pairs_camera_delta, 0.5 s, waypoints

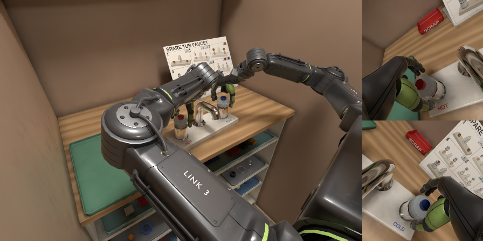R 179 -84 821, 2 82 57, -69 -40 60, 67, tips 15 6 125, 24 88 125, 6 89 125, -10 40 66, -21 39 59. L 1 -6 706, 1 83 56, 69 40 -60, 68, tips 15 -5 125, 24 -88 125, 6 -88 125, -10 -40 67, -22 -39 60. Base. Camera 505, -1 -82 -57

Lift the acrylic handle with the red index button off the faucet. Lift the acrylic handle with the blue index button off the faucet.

R: position x=+0 y=+0 z=+0 rotation rx=+0.5 ry=-0.2 rz=+0.0 grip=-33 thumb thumb_x=+0 thumb_y=+10 thumb_z=+0 index index_x=+0 index_y=-12 index_z=+0 middle middle_x=+0 middle_y=-14 middle_z=+0 ring ring_x=+0 ring_y=+0 ring_z=+0 little little_x=+0 little_y=+0 little_z=+0 | L: position x=+0 y=+0 z=+0 rotation rx=+0.2 ry=-0.1 rz=+0.1 grip=-34 thumb thumb_x=+0 thumb_y=-11 thumb_z=+0 index index_x=+0 index_y=+12 index_z=+0 middle middle_x=+0 middle_y=+14 middle_z=+0 ring ring_x=+0 ring_y=+0 ring_z=+0 little little_x=+0 little_y=+0 little_z=-1 | base forward=+0 left=+0 turn_left=+0.0
